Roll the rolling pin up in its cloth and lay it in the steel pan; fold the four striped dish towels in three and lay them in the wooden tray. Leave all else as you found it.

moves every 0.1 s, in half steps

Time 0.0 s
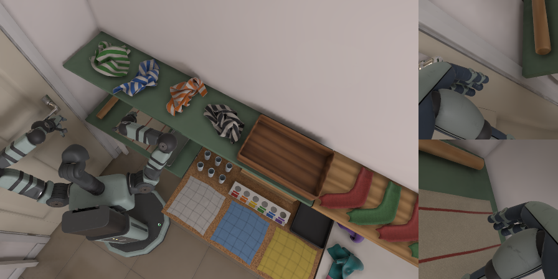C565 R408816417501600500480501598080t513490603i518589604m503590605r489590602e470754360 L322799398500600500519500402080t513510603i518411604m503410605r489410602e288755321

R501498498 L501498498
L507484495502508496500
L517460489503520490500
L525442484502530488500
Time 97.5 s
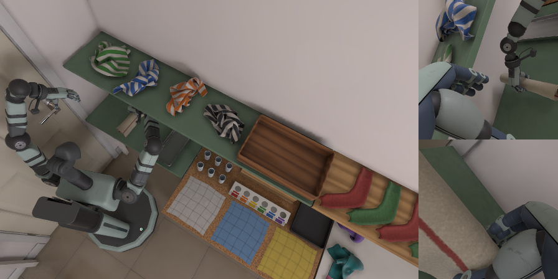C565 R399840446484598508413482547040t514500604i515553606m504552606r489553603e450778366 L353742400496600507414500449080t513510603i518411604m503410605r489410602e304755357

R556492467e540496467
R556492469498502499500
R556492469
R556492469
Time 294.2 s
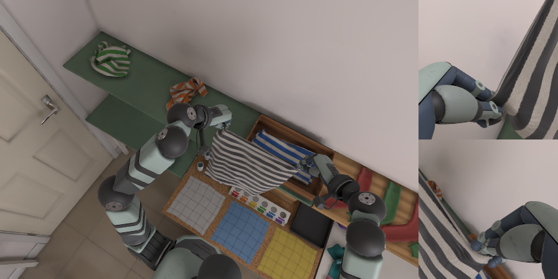C565 R578662305460589521505479598000t510543603i518539604m503545608r489538602e599664215 L524662335517598511418521447000t510463605i518457606m504456606r490462602e456658280

B501449501
B501456500
B501466500
B501476500
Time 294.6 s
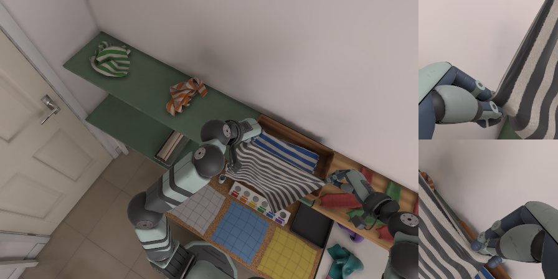C565 R598662295460589521505479598000t510543603i518539604m503545608r489538602e615664206 L544662325517598511418520447000t510463605i518457606m504456606r490462602e473658271

B500486500
hold
hold
hold
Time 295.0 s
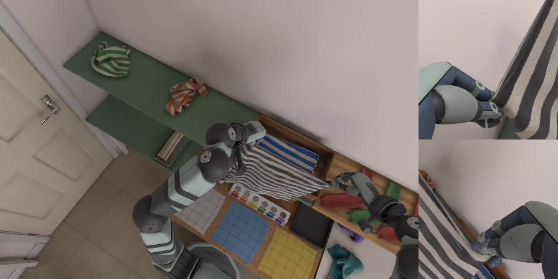C565 R601662293460589521505479598000t510543603i518539604m503545608r489538602e618664205 L547662323517598511418521447000t510463605i518457606m504456606r490462602e476658269

hold
hold
hold
hold
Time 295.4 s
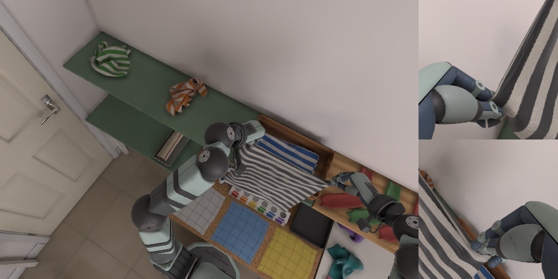C565 R601662293460589521505479598000t510543603i518539604m503545608r489538602e618664205 L547662323517598511418521447000t510463605i518457606m504456606r490462602e476658269

hold
hold
hold
hold
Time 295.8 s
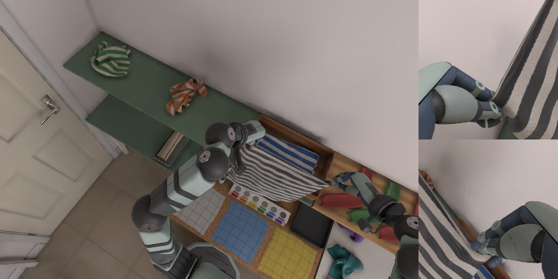C565 R601662293460589521505479598000t510543603i518539605m503545608r489538602e618664205 L547662323517598511418521447000t510463605i518457606m504456606r490462602e476658269

hold
hold
hold
hold
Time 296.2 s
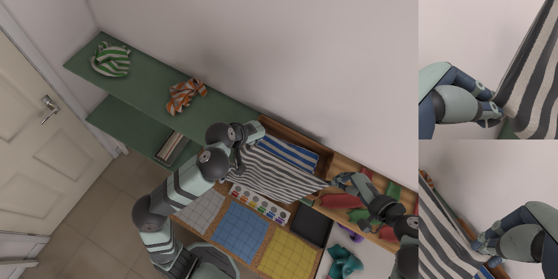C565 R601662293460589521505479598000t510543603i518539605m503545608r489538602e618664205 L547662323517598511418521447000t510463605i518457606m504456606r490462602e476658269

hold
hold
hold
hold
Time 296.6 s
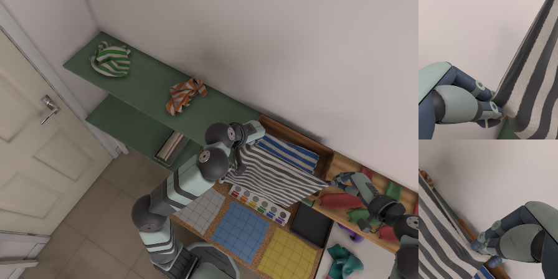C565 R601662293460589521505479598000t510543603i518539605m503545608r489538602e618664205 L547662323517598511418521447000t510463605i518457606m504456606r490462602e476658269

hold
hold
hold
hold
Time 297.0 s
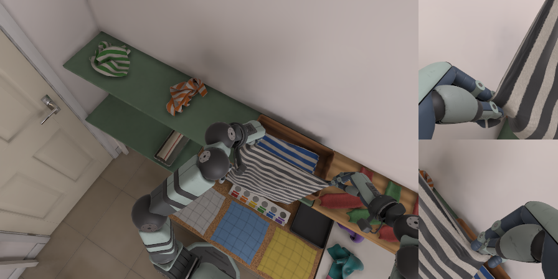C565 R601662293460589521505479598000t510543603i518539605m503545608r489538602e618664205 L547662323517598511418521447000t510463605i518457606m504456606r490462602e476658269

hold
hold
hold
hold
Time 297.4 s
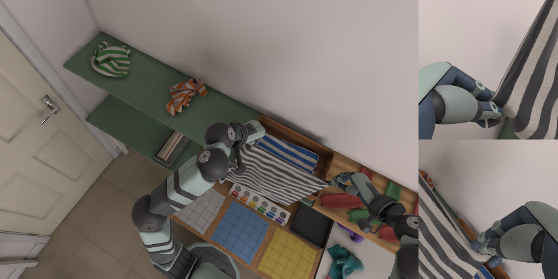C565 R601662293460589521505479598000t510543603i518539605m503545608r489538602e618664205 L547662323517598511418521447000t510463605i518457606m504456606r490462602e476658269

hold
hold
hold
hold
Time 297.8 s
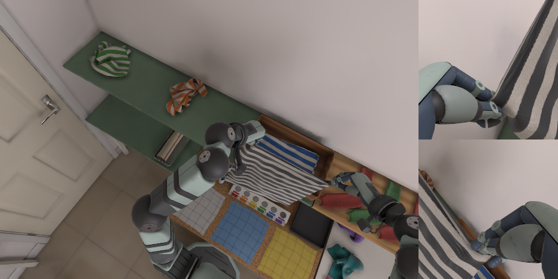C565 R601662293460589521505479598000t510543603i518539605m503545608r489538602e618664205 L547662323517598511418521447000t510463605i518457606m504456606r490462602e476658269

hold
hold
hold
R502496496501506498500 L505496496504492502500
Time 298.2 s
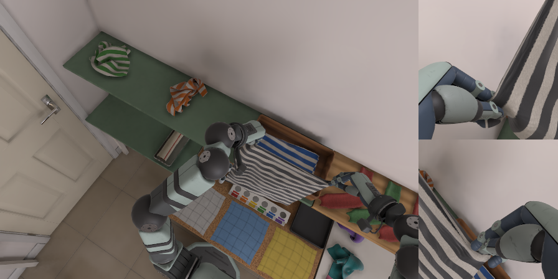C565 R601662293460589521505479598000t510543603i518539605m503545608r489538602e618664205 L547662323517598511418521447000t510463605i518457606m504456606r490462602e476658269

R505492496502514496500 L507492495509484505500
R508490493502516496500 L510490494511482506500
R508492493504516497500 L511490492511482506500
R507492495504516497500 L510492494511480506500
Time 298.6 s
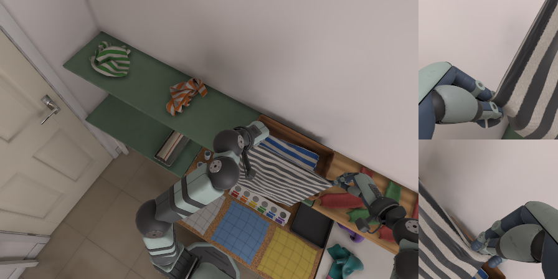C565 R603661293465590527514477596000t510543603i518539604m503545608r489538602e618663203 L549661323512597519424521438000t511463605i518457606m504456606r490462602e480656265

R506492497502518496500 L509492496511480506500
R505492498502518496500 L509492496509482505500
R505492498503516495500 L508492498510482503500
R504490497505516496500 L509492496512482504500e535496489
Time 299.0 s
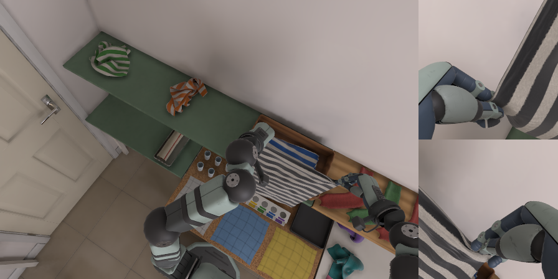C565 R605659293471590532525475593000t510543603i518539604m503545608r489538602e616662201 L551659323505596527433524430000t511463605i518457606m504456606r490462602e486654260

R505490496504516497500 L509492496511480506500e542498489
R505492496502516496500 L512492495511480506500
R506492497502518496500 L512492495511480506500
R505492498502518496500 L509492496511482506500
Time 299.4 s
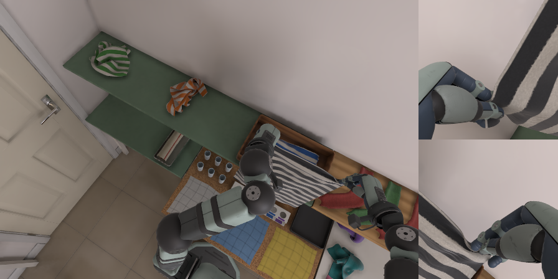C565 R607658293477590537536472589000t510543603i518539604m503545608r489538602e614661200 L554658323497594535442527423000t511463605i518457606m504457606r490462602e494653257

R505492498504516497500 L506492497509482505500
R504492497504516497500 L508492498509482505500
R504492497502516496500 L509494496509482505500
R501494498 L506496497507488504500
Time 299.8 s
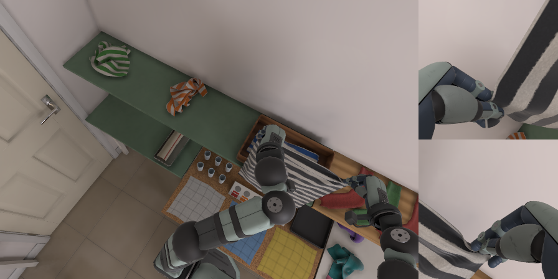C565 R609656293484590542546470584000t510543603i518539604m503545608r489538602e611659199 L556656323489591540452530418000t511463605i518457606m504457606r490462602e504654252

hold
hold
hold
L494498499
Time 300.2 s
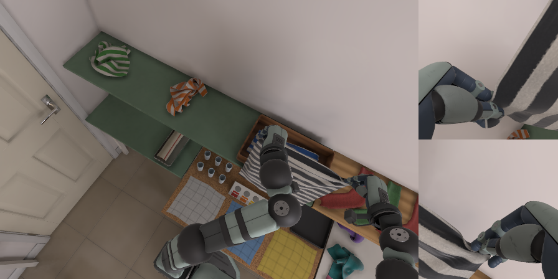C565 R609656293485590542546469583000t510543603i518539604m503545609r489538602e611659200 L556656323487590541453531417000t511463605i518457606m504457606r490462602e506654252

hold
R496498498
R496498500
hold
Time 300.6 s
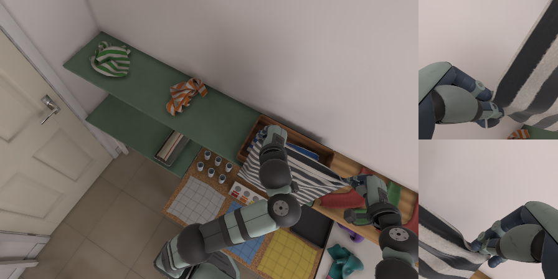C565 R609656293484590542546469583000t510543603i518539604m503545609r489538602e611659200 L556656323487590541453531417000t511463605i518457606m504457606r490462602e506654252

R496500500
hold
hold
hold
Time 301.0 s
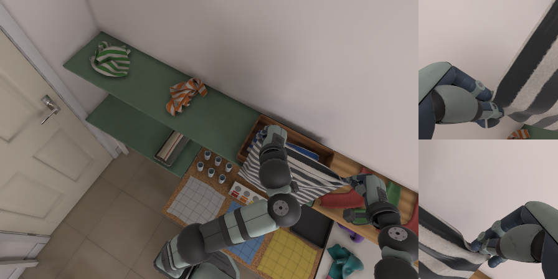C565 R608656293484590542546469583000t510543603i518539604m503545609r489538602e611659200 L556656323487590541453531417000t511463605i518457606m504457606r490462602e506654252

hold
hold
hold
hold
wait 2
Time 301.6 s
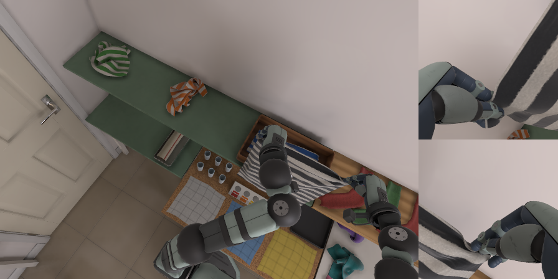C565 R609656293484590542546469583000t510543603i518539604m503545609r489538602e611659200 L556656323487590541453531417000t511463605i518457606m504457606r490462602e506654252

hold
hold
R497484496507504495500 L495486497507500495500
R497470494514506491500 L493472496514500491500e485496503
R493462492517506489500 L492464494516500491500e485498508
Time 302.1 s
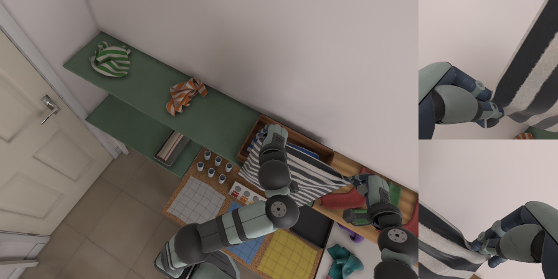C565 R609653293488588546547464581000t510543603i518539604m503545608r489538602e610659199 L556653323490589545454536419000t511463605i518457606m504457606r490462602e503654252

R494462490519506490500 L492464494516500491500e485498510
R498464492518508492500 L496464495517500489500e484498509
R498464495516506491500 L497466496517500489500e485498508
R497466496515506490500 L496466498518498492500e487498507
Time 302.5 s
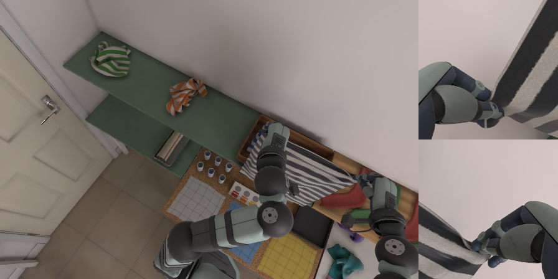C565 R609646292495583556548452574000t510543603i518539604m503545608r489538602e610658195 L555646322496584555457548423000t511463605i518457606m504457605r490462602e500653253

R496466495515506490500 L495466497515500492500e490498506
R496464495515504490500 L495464497515500492500e494500503
R496462495515500490500 L495464497515500492500e496500503
R497464496514500491500 L497464496514500491500e497500501
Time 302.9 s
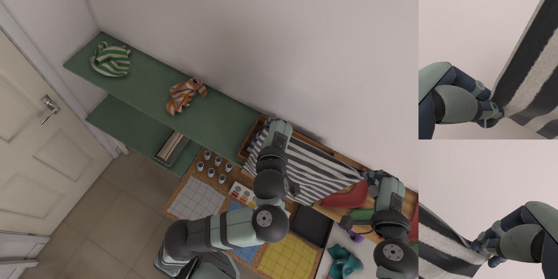C565 R609639292503576564546442567000t510543603i518539604m503545608r489538602e609657194 L555639322500577564460559429000t511463605i518457606m504457605r490462602e498653254

R499464497514500491500 L499464497514500491500e499500502
R498466499514500491500 L498464499514500491500e499500502
R496464498514500491500 L496466500513500493500e499500502
R496464498514500491500 L496466498514500494500e497500501
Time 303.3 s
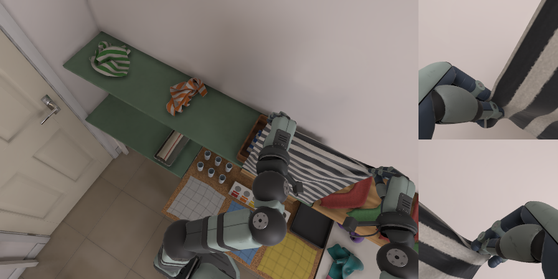C565 R609630293508569572541432560000t510543603i518539604m503545608r489538602e608657193 L556630323505570572464568436000t511463605i518457606m504458605r490462602e497653254

R496464498514500491500 L496466498515500492500e499500502
R500466500511500492500 L497466501514500491500e504502502
R502470505511500492500 L502468505511500492500e510502503
R506474514510500494500 L506474514509500496500e516502504
